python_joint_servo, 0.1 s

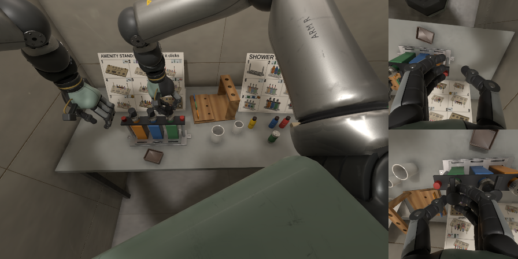R joints 117 17 -120 94 -73 23 96, 548 -123 212, -1 -11 -99, 38 92 -11, 19, tips 0 -18 145, 23 14 146, 0 18 147, -23 8 144. L joints 122 20 -121 96 -69 28 49, 556 118 253, 1 0 -100, 40 92 1, 30, tips 0 25 145, 23 -23 147, 0 -23 147, -23 -23 147. Torso joints 751. Base. Head -26 55. Camera 121 -31 667, 51 -25 -82, -43 -90 0
right.servo_j([2.041, 0.293, -2.096, 1.645, -1.278, 0.393, 1.668])
right.gripper.move(0.019)
right.move_thumb(0.000, -0.018, 0.145)
right.move_index(0.023, 0.014, 0.146)
right.move_middle(0.000, 0.018, 0.147)
right.move_ring(-0.023, 0.008, 0.144)
left.servo_j([2.138, 0.355, -2.112, 1.668, -1.196, 0.483, 0.848])
left.gripper.move(0.030)
left.move_thumb(0.000, 0.025, 0.145)
left.move_index(0.023, -0.023, 0.147)
left.move_middle(0.000, -0.023, 0.147)
left.move_ring(-0.023, -0.023, 0.147)
torso.move(0.751)
base.move(0.000, 0.000, 0.000)
head.move(-0.446, 0.959)

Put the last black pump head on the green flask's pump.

right.servo_j([2.039, 0.340, -2.084, 1.685, -1.252, 0.367, 1.678])
right.gripper.move(0.004)
right.move_thumb(0.000, -0.010, 0.141)
right.move_index(0.023, 0.011, 0.145)
right.move_middle(0.000, 0.006, 0.143)
right.move_ring(-0.023, 0.008, 0.145)
left.servo_j([2.138, 0.354, -2.112, 1.667, -1.197, 0.483, 0.849])
